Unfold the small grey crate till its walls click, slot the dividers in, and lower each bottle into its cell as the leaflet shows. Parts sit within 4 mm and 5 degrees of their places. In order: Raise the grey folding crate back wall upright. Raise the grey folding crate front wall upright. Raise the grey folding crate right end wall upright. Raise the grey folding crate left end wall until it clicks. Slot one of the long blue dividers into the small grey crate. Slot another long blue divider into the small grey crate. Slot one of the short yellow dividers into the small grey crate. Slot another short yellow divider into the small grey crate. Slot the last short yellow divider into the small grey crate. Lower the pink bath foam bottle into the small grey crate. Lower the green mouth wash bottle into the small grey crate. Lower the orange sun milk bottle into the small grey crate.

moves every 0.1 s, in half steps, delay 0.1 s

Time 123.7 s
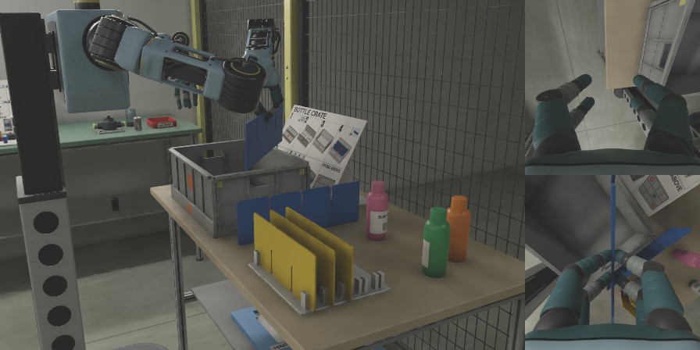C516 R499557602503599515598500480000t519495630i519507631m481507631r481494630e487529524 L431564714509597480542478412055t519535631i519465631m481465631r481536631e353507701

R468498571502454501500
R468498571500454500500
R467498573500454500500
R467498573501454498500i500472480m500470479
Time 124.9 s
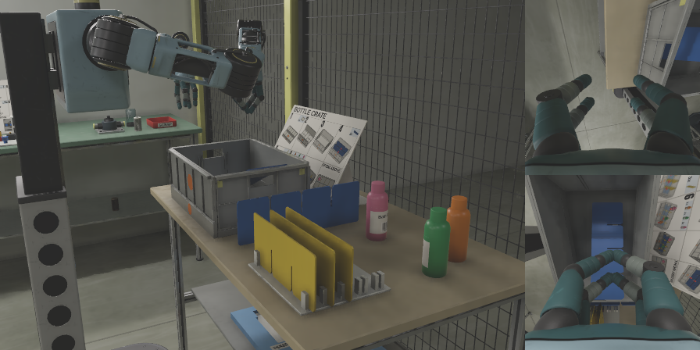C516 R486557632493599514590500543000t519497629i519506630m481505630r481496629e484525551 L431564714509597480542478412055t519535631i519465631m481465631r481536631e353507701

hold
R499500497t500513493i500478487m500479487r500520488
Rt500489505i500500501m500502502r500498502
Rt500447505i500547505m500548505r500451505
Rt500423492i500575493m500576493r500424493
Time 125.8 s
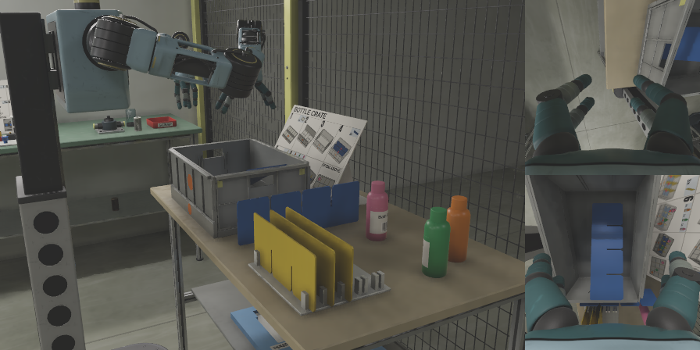C516 R487557632493599514590500543112t519411617i519587619m481586619r481414619e484525551 L431564714509597480542478412055t519535631i519465631m481465631r481536631e353507701

Rr500492493
R497506496496500498500t500513508i500489506m500494504r500512507
R497520492489500495500t500513509m500488508e497494510
R494542488480500490500t500511507i500488507m500494504r500506504e493496519
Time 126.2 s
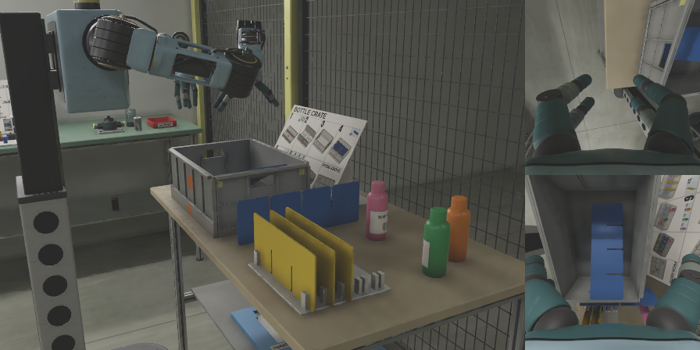C516 R486558632494599512590500543112t519416620i519585620m481586619r481416620e484525551 L431564714509597480542478412055t519535631i519465631m481465631r481536631e353507701

R494562486473500487500t500504502i500495502m500495502r500505502e490500526
R493576483466500483500i500498502m500497502r500503502
R492586480462500482500t500501501i500499501m500501500r500501501
R491592478459502480500t499500500m500498502r500501501
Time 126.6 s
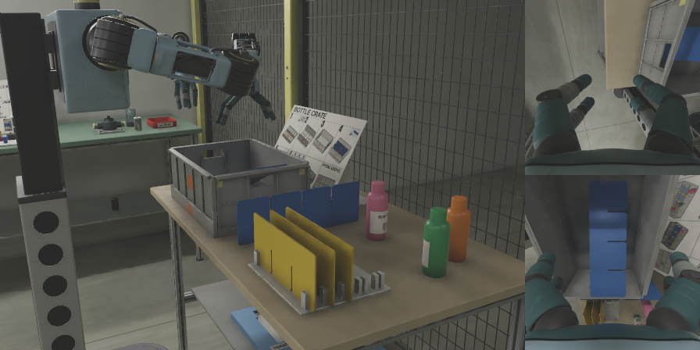C516 R486570629502600494590501543112t519420623i519580622m481582622r481420622e481525556 L431564714509597480542478412055t519535631i519465631m481465631r481536631e353507701

R491596478459502480500t500500499m500498501
R492598476459502478500t500500499
R492600476459500478500
R495598473467500482500
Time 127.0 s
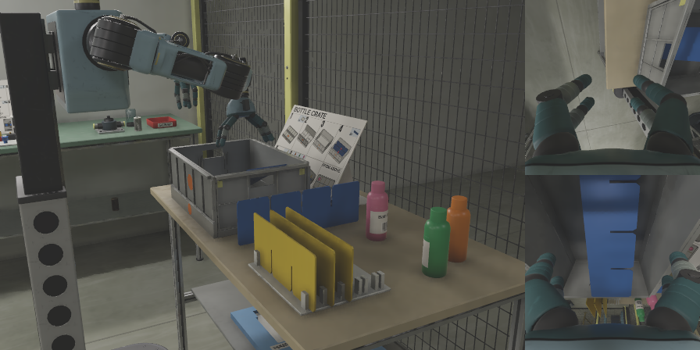C516 R485587625513595470591501542112t518421622i519580623m481580623r481420623e475529565 L431564714509597480542478412055t519535631i519465631m481465631r481536631e353507701

R501594470477500487500
R508586466488500492500
R510576465
R511564468
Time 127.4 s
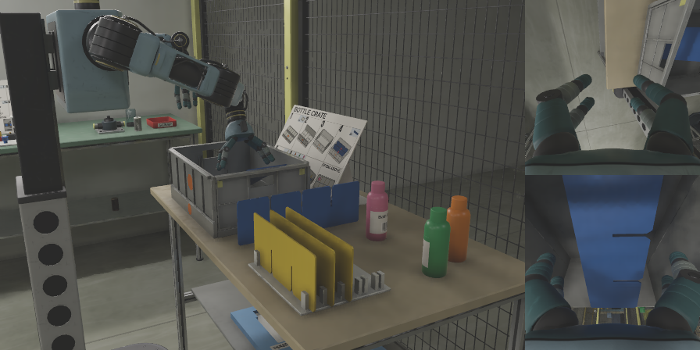C516 R486602620518590460591500542112t518421622i519580623m481580623r481420623e470535567 L431564714509597480542478412055t519535631i519465631m481465631r481536631e353507701

R511552472e498516490
R508538479e499508493
R503522488
hold
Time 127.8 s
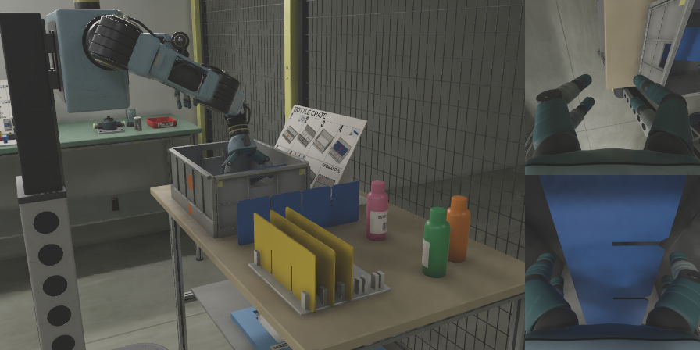C516 R487609617519590460591500542112t518421622i519580623m481580623r481420623e470537565 L431564714509597480542478412055t519535631i519465631m481465631r481536631e353507701

hold
hold
Rt500503503i500495504m500494504r500506504
hold
Rt500503503i500494504m500494504r500506504
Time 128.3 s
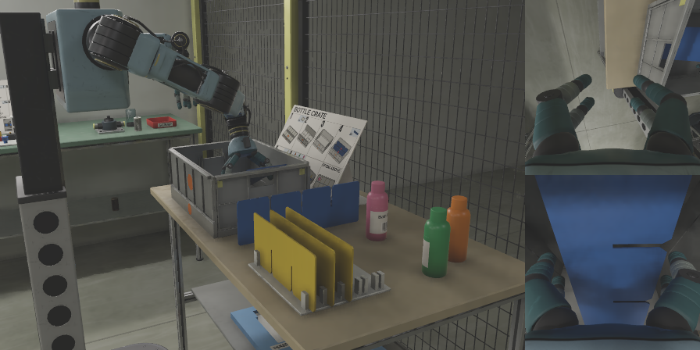C516 R487609617519590460591500542112t518423624i519577625m481576625r481424625e470537565 L431564714509597480542478412055t519535631i519465631m481465631r481536631e353507701

Rt500505503i500493504m500494503r500505503
Rt500506503i500493504m500495503r500505503
Rt500506503i500494503m500495503r500505503
Ri500498501r500505503
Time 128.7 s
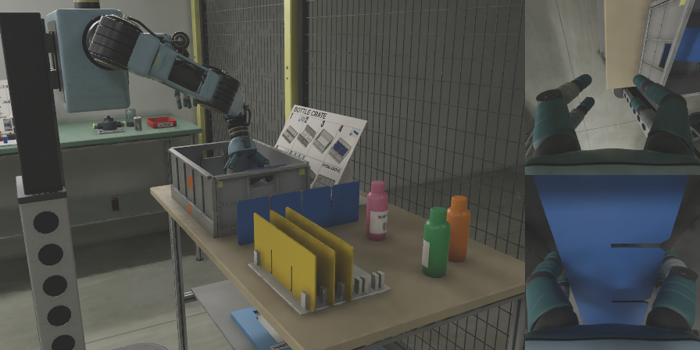C516 R487609617519590460591500542112t518428627i519571629m481571628r481429628e470537565 L431564714509597480542478412055t519535631i519465631m481465631r481536631e353507701

Rt500500501m500501500r500500499
Rt500506503i500484506m500486505r500514505
Rt500516505i500468507m500469507r500530507
R500498496t500525506i500456506m500457506r500543507
R498488495
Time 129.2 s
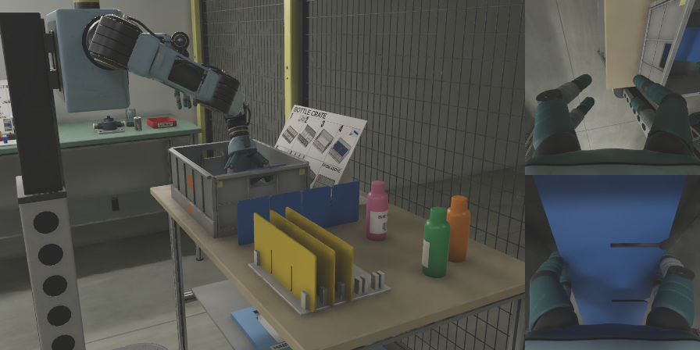C516 R487609617519590460591500542112t518431629i519567630m481567630r481431629e470537565 L431564714509597480542478412055t519535631i519465631m481465631r481536631e353507701

R498476495m500461505r500542506
R500464496
R499458497
R499458497
